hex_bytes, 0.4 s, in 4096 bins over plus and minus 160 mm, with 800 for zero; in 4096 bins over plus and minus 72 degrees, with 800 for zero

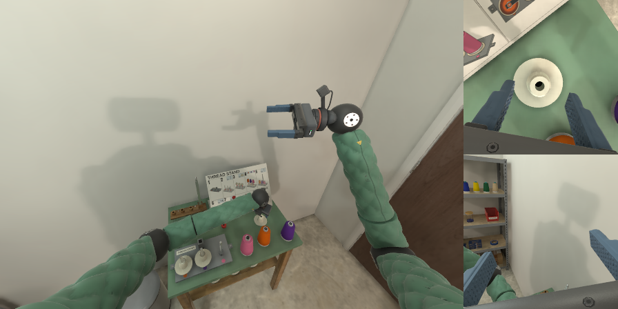R 124 173 470, -99 7 15, 12 -32 94, 110. L 176 803 596, 16 95 27, 85 0 -52, 60. Camera 886, 0 54 84, 100 0 0

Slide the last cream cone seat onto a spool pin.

8008007FF8008008000007C37FF9DC803804802734
